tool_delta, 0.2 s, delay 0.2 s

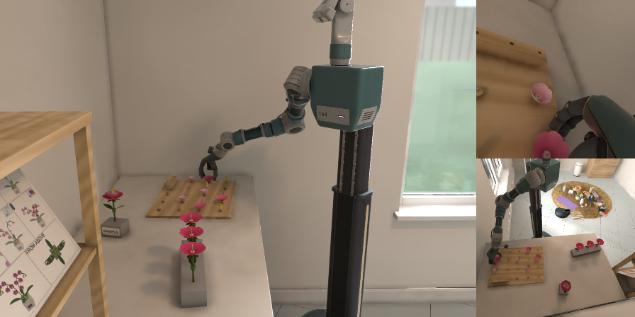R -145 682 2013, -1 100 -1, -80 0 60, 57, tips 15 12 124, 24 84 126, 7 83 125, -10 40 66, -21 39 59. Base. Camera 727, 0 28 96, 100 0 0

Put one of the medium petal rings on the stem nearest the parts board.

R500500500500500500490t500504500i500494500m500495500r500500500l500500500 B500500500
